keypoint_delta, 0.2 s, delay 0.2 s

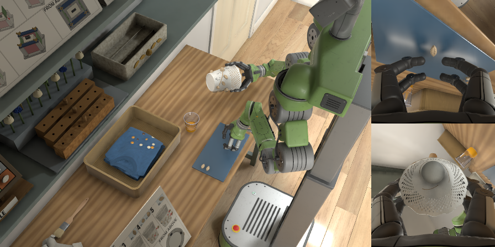R 273 1445 1433, -89 -14 -43, 22 69 -68, 112, tips 18 -65 147, 18 64 147, -18 64 147, -18 -62 147. L 244 1571 1127, -34 94 0, 1 0 -100, 29, tips 18 23 131, 18 -22 130, -18 -22 131, -18 22 131. Base. Camera 1606, 2 78 62, 100 -3 0

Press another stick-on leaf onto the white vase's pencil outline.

R500500500504510490496489510t499526503i502457501m502457501r502536501 L501514499499501511500501490t500494500i500506500m500507500r500493500 B500500500
